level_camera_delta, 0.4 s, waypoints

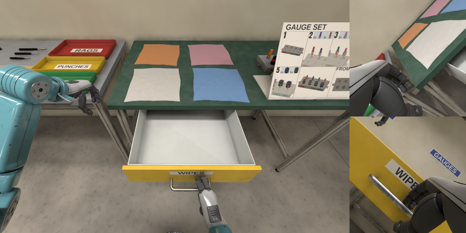R 90 580 162, -10 73 68, -10 -68 72, 38, tips 15 20 125, 22 74 125, 5 72 125. L -294 378 384, 0 100 10, -7 10 -99, 40, tips 15 -19 124, 21 -74 125, 4 -75 125. Base. Head 0 49. Camera 1310, 0 75 66, 100 0 0

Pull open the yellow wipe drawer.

R501493495501499500503t500499500i500500500m499504501 L500500500500500500499t500500500i500500500m500501500 B500500500
